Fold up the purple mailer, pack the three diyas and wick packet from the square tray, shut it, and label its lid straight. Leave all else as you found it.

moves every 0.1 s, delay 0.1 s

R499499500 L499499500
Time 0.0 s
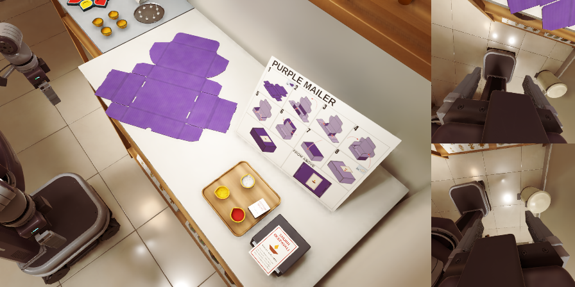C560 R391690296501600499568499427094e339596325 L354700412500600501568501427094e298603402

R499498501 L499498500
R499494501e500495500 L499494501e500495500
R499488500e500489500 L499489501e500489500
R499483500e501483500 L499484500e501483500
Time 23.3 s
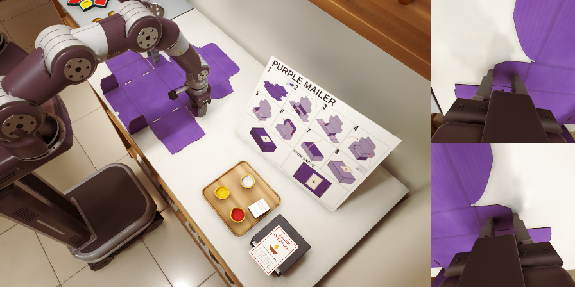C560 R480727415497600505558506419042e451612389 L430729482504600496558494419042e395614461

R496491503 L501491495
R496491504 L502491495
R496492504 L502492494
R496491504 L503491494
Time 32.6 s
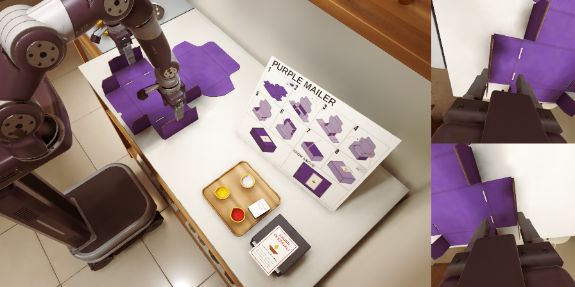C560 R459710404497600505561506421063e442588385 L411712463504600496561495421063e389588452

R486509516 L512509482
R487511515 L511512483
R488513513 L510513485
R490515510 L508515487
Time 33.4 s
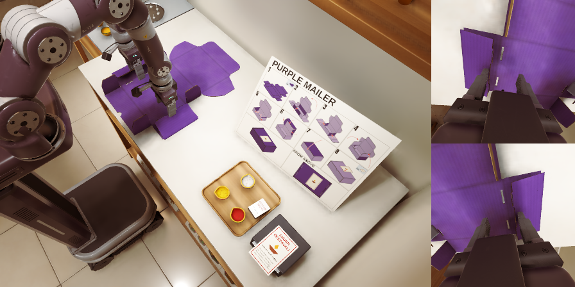C560 R451721413495600505561507421063e439598394 L418723454504600495561493421063e396598447

R499508499 L499509499
R503493495 L496493504
R507478490500500500507 L491477510500499500507
R511472484 L487472516
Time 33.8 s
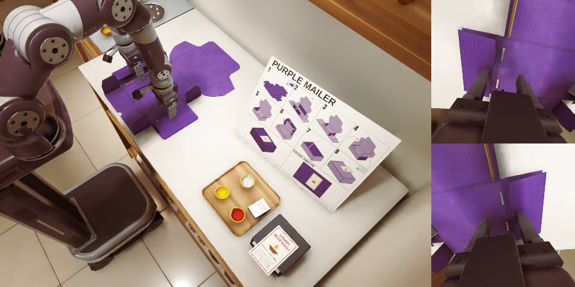C560 R453719411495600506561507421070e440596392 L417721456504600495561493421070e394596448

R514477479500500500524 L484477519500500500524
R516488478499500499500 L483489521
R515500479 L484501521501500501500
R511515485499500499500 L488515515
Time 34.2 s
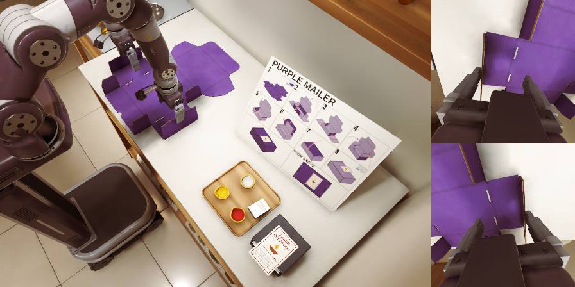C560 R459714403496600505561506421094e443591385 L410716464504600495561493421094e389592454

R506525491 L493524508501500501500
R501527497 L497527502
R498524500 L500524499
R496518503 L502518496
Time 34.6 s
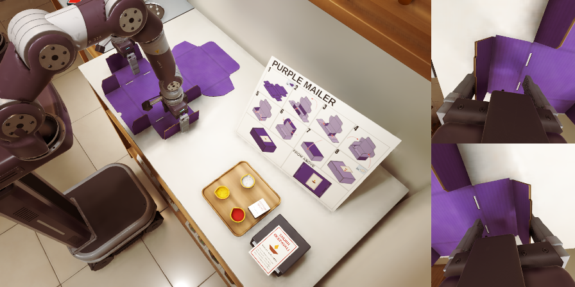C560 R461725401496600505561506421094e447601386 L409726466503600495561494421094e390601457

R495511504 L503511494
R495504505 L504505494
R495501506 L504501493
R495500506500500500500 L505501492
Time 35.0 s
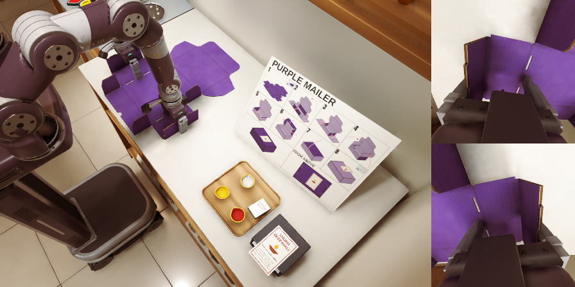C560 R459728403497600504561505421094e446603388 L410729464503600496561495421094e393604455

R496500506 L506500493
R497496504 L505497495
R497493504 L504493495
R497491504 L504490495
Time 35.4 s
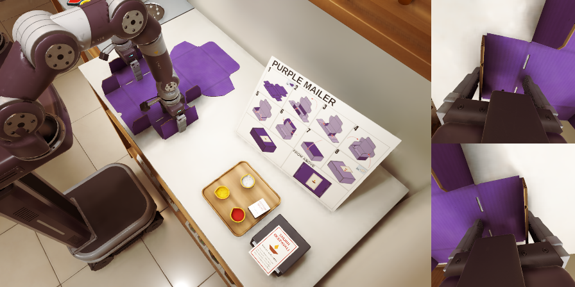C560 R459727404498600503561504421094e445602389 L411728463502600497561496421094e393603454

R496490504 L504490495
R496490505 L504491495
R496491505 L505491495
R496490506 L505490495
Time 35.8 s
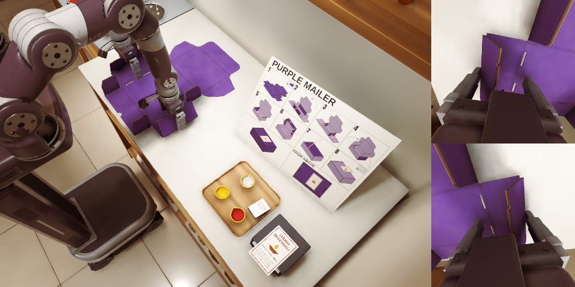C560 R458723404498600503561503421094e444599389 L411724463502600497561496421094e393599453

R496489507 L505489494
R495488508 L506487493
R494487509 L507486492
R493486510 L508486490
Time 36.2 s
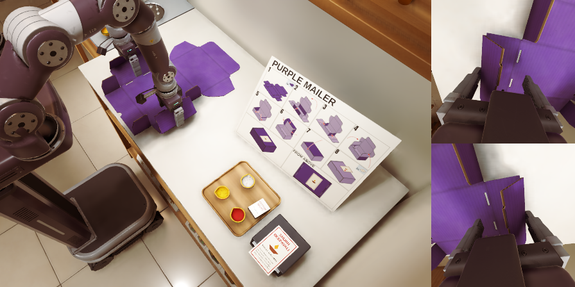C560 R457718406498600503561503421094e442594389 L412719461502600497561497421094e393595451

R492485512 L509486488
R491486513 L510486487
R490487514 L511487485
R489488516 L512488483
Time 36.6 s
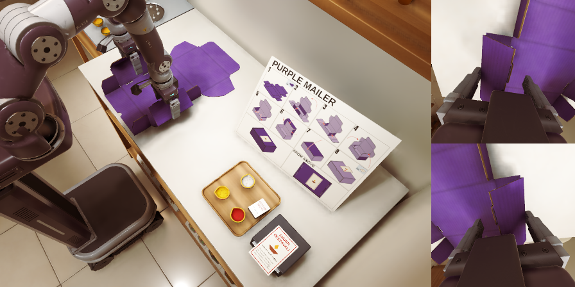C560 R453712410498600503561504421094e438589391 L416713457502600497561497421094e393590447

R489491515 L511491485
R499502501 L501502499
R511512486 L490513514
R516515479 L485516521
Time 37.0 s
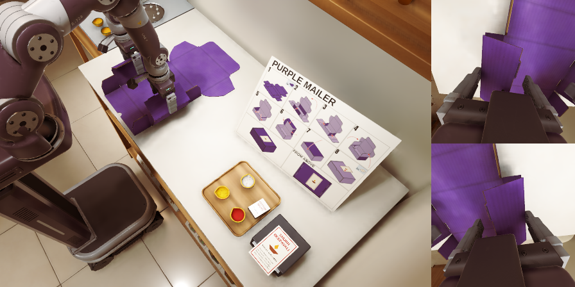C560 R453711410498600504561504421094e438589391 L416713457503600497561496421094e393590447

R516512479 L485512522
R513498482 L487497518
R508487485 L488486512
R503487490 L492487505
